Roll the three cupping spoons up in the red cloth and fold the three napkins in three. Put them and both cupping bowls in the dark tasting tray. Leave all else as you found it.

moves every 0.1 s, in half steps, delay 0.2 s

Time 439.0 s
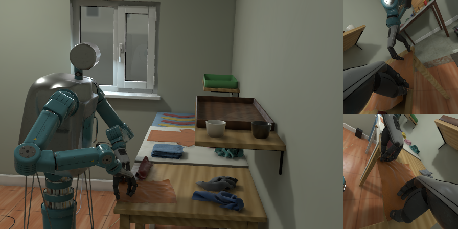C512 R456673656501600501571499570040t515519624i521575625m504574625e374624612 L451672699507599488448514584000t514459625i526453625m504449627e440646796

R500514500
R500514500
R500512500
hold
R500508500
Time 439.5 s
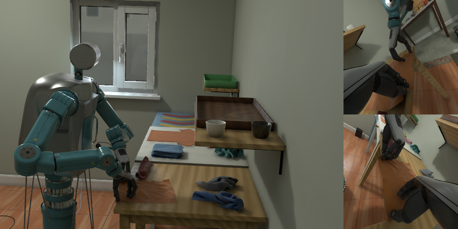C512 R456675657501600501571499570041t515519624i521575625m504574625e374624612 L451672699507599488448514584000t514459625i526453625m504449627e440646796

hold
R500506498
hold
hold
Rt500501500
hold
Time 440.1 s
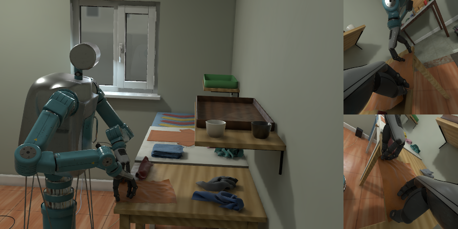C512 R456675657500600500571499570041t515518624i521574625m504574625e374624612 L451672699507599488448514584000t514459625i526453625m504449627e440646796

hold
Ri499500500
Rt500502500i499499500m500499500
R500506502t500505500i500495500m500496500
hold
R503506504i500495500m500496500
Rt500504500i500495500m500496500
R503506504t500504500i500495500m500496500
R503506504t500505500i500495500m500496500
R505506503t500505500i500495500m500496500
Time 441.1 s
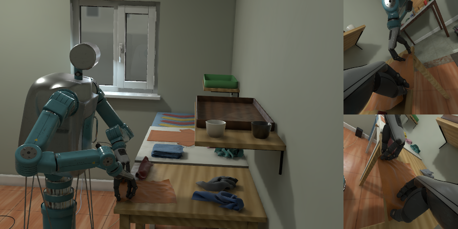C512 R456675657501600500571499570033t515521624i521568625m504569625e374625612 L451672699507599488448514584000t514459625i526453625m504449627e440646796

R505506503t500505500i500495500m500496500
Rt500506500i500495500m500496500
R503506504t500506500i500495500m500496500
R503506504t500506500i500495500m500496501
R503506504t500507500i500494500m500496501
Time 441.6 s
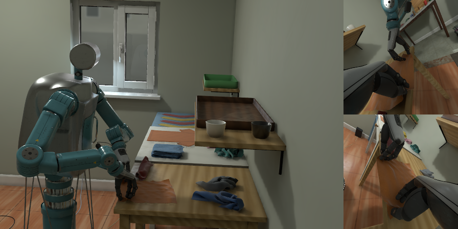C512 R457675658500600500571500570022t515524625i521561626m504563625e376625612 L451672699507599488448514584000t514459625i526453625m504449627e440646796

R503506504t500507500i500494500m500495500
R505506503t501508499i500494499m500494499
Rt501508499i500494499m500494499
Rt501507499i500495499m500495500
R500506502500500500500t500506500i500496499m500495500
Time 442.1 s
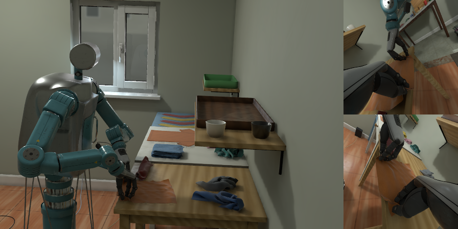C512 R458675659501600500571499570009t514531625i521553626m504557626e377626613 L451672699507599488448514584000t514459625i526453625m504449627e440646796

Rt500505500m500495500
Rt500504499m500499499
Rt501514496i499492497m501496498
Rt502521492i498486494m501494497
Rt503524491i498484493m501492497
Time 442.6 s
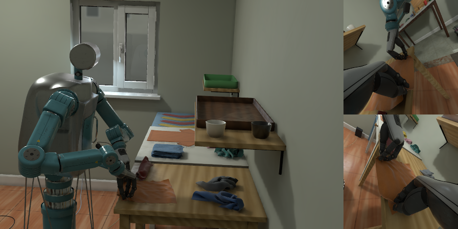C512 R458675659500600500571500570000t515535625i521549625m504549626e377626613 L451672699507599488448514584000t514459625i526453625m504449627e440646796

Rm500493496
Rt503525490m500493496
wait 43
R500500498502500500500 L506498501502496502500
R502492498 L510494503505494503500
R503482495504500497500 L514490502507490505500
R504474497503500495500 L516486502509490505500
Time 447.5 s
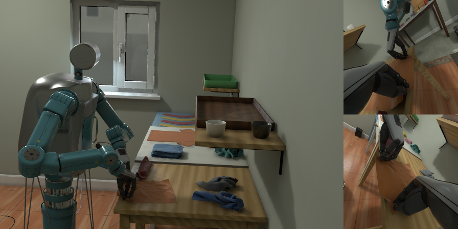C512 R458675659500600500571499570000t514536625i520548625m504548625e377626613 L451672699507599489447513584000t514459625i526453625m504449627e440646796

R506474499504500497500 L516484502506492503500
R508474499 L516482502504494501500
R510474499 L514482502
R510476501 L514480502
R512476500 L514478502
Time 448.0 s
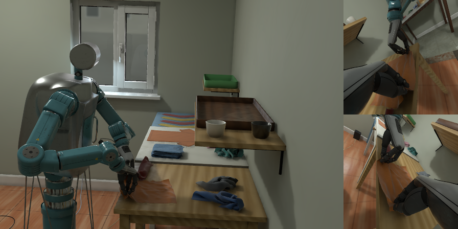C512 R460669658502600503571496570000t514536625i520548625m504548625e377624611 L455668700504600495441507580000t514459625i526453625m504449627e442644792

R514476500 L514476502
R516478502 L512476500
R514482502 L512476500
R512486502 L510482501
R510488501 L506486499
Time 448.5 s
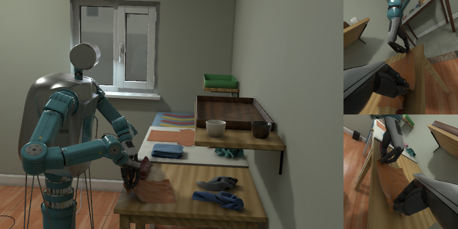C512 R463663659502600503571496570000t514536625i520548625m504548625e382622609 L459663700504600495441507580000t514459625i526453625m504449627e445641791

L504492499
hold
hold
hold
hold
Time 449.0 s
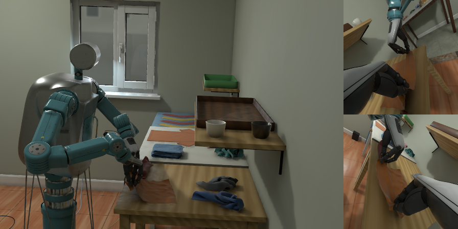C512 R465660659502600503571496570000t514536625i520548625m504548625e384621609 L460659700504600495441507580000t514459625i526453625m504449627e447640790

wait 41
R504496501 L504496499
R508492501 L508492501
R512488500 L512488500
R512486500 L514486502
R514484502 L516484502
R518484501 L520484501
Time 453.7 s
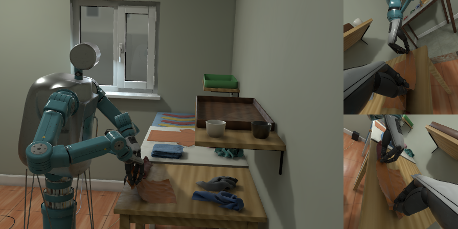C512 R467658659502600503571496570000t514536625i520548625m504548625e386621609 L462658700504600495441507580000t514459625i526453625m504449627e447639790

R522482501 L522484501
R522482501 L525482503
R523484503 L527484502
R525486503 L527486502
R527488502 L527488502
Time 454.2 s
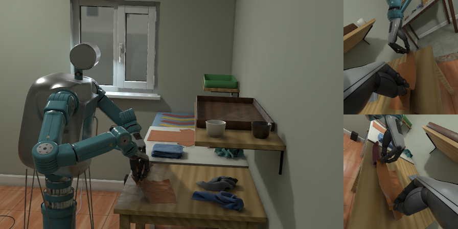C512 R472654659502600503571496570000t514536625i520548625m504548625e392620609 L468653701504600495441507580000t514459625i526453625m504449627e450636790

R527490502 L527488502
R527492502 L529492502
R527494502 L529494502e511486505
R529494502500500498500 L529496502e511486507
R531494502 L529496502
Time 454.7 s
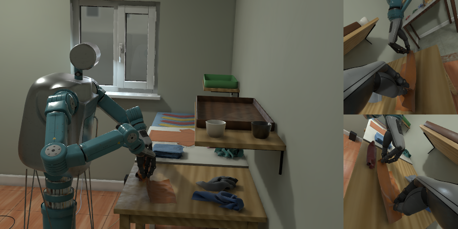C512 R479651660502600503571496570000t514536625i520548625m504548625e399622610 L475651701504600495441507580000t514459625i526453625m504449627e452633790

R531496502 L531496504
R531498502 L533496504
R531498504 L531498502498500500500
R531498502 L531498502
R531500502 L529500502
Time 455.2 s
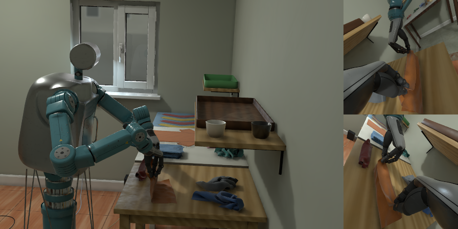C512 R487650660503600503571496570000t514536625i520548625m504548625e407624614 L483649702504600495441507580000t514459625i526453625m504449627e455630791

R531502502 L531502504
R529506504 L531506502
R529508504 L529508502
R529510502 L527512502
R529512502 L529512502
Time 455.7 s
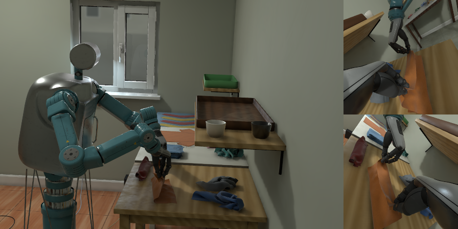C512 R495651661503600503571496570000t514536625i520548625m504548625e414626617 L491650702504600494441507580000t514459625i526453625m504449627e456628791

R527514502 L529514502
R527514502 L527514502
R527514502 L527514502
R527514502 L527514502
R526516500 L525516503
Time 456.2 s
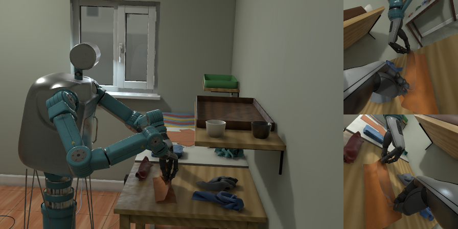C512 R502654662503600503571496570000t514536625i520548625m504548625e420627621 L498654703504600494441507580000t514459625i526453625m504449627e457627790

R524516501 L525516503
R525518503 L525518503
R523520503 L524518501
R523520503 L522520501
R522520501 L520520501
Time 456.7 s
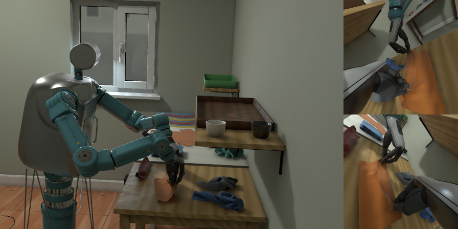C512 R509659662503600503571496570000t514536625i520548625m504548625e425629625 L505658704504600494441507580000t514459625i526453625m504449627e457627789

R520520501 L521520503
R518518501 L519518503
R516516502 L516516502
R514516502 L514516500
R512514500 L512514500
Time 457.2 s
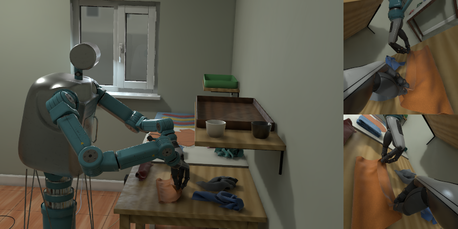C512 R514664663503600503571496570000t514536625i520548625m504548625e429629629 L510663704504600494441507580000t514459625i526453625m504449627e457627788

R512512502 L510512501
R510512501 L510512501
R508510501 L510510501
R506508501 L508508501
R504506501 L504506501
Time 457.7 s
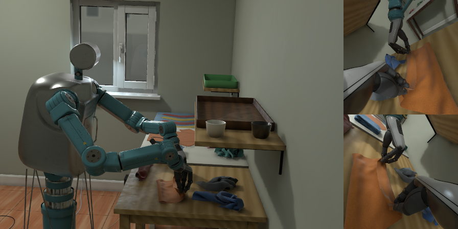C512 R517667663503600503571496570000t514536625i520548625m504548625e431630632 L513666704504600494441507580000t514459625i526453625m504449627e457626786

R502504500
L500502500
hold
hold
R498496500 L498496500
R494492499 L494490499
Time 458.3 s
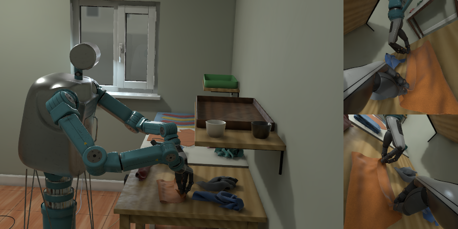C512 R518669663503600503571496570000t514536625i520548625m504548625e432630633 L514668704504600494441507580000t514459625i526453625m504449627e457626785

R488488498 L490488499
R484488498 L486488500
R482492499 L482492500
R482496499 L482496499
R480500499 L479500497
